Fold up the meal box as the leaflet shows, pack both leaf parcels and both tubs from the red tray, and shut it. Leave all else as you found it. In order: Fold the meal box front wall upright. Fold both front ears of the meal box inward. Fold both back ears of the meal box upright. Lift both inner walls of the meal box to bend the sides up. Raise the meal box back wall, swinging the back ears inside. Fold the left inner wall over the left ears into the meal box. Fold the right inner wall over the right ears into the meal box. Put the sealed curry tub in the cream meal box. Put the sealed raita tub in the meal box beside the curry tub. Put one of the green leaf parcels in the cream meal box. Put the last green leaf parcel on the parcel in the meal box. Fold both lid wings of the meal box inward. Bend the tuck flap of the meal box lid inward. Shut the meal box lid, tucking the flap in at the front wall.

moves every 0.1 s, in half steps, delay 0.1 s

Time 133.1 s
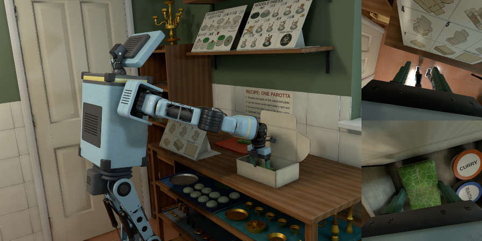C512 R591655652506600504558500419082e529575605 L456609774520597515560500420055e396565824

hold
hold
R500500500
R500474500
R500426500
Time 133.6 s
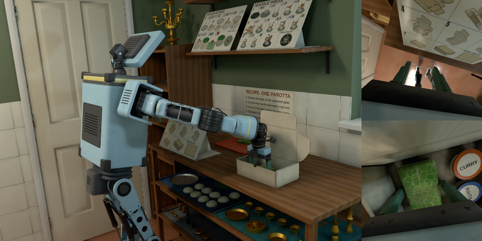C512 R590655652506600504559500419095e529575605 L456609774520597515560500420055e396565824

R500388500
R497380500
R495384504
R490384507e498462489
R480384513500498500496e497462490
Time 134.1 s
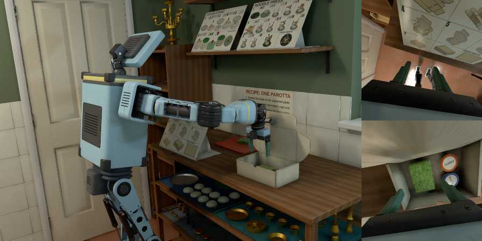C512 R590626652506600504558500419095e528565600 L456609774520597515560500420055e396565824

R470386517e498468493
R459392524500498500492e500472497
R450400530
R442402534500500500488
R436408539501498498500
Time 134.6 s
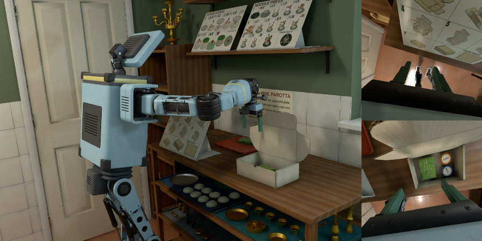C512 R580596658507600505559500419089e527557598 L456609774519597515560500420055e396564823

R446434532
R472468517
hold
hold
hold
